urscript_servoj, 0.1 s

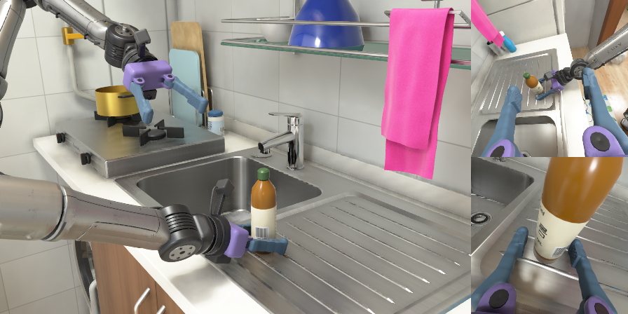R joints 93 -20 -132 49 -17 -7 -37, 636 253 22, 55 74 -39, 80 -60 -1, 70. L joints 2 141 -4 126 36 15 -90, 479 261 263, 68 -55 -49, -63 -77 0, 100. Torso joints 159. Camera 744 -507 435, -19 93 -31, 98 19 -3
servoj([1.6205, -0.3432, -2.3083, 0.8474, -0.2911, -0.1289, -0.6414]) # right
rq_move(77) # right
servoj([0.0283, 2.4584, -0.0714, 2.1977, 0.6262, 0.2704, -1.5716]) # left
rq_move(0) # left
set_torso([0.159])

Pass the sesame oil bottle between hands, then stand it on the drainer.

servoj([1.6218, -0.3301, -2.2941, 0.8633, -0.3049, -0.1274, -0.6466]) # right
rq_move(1) # right
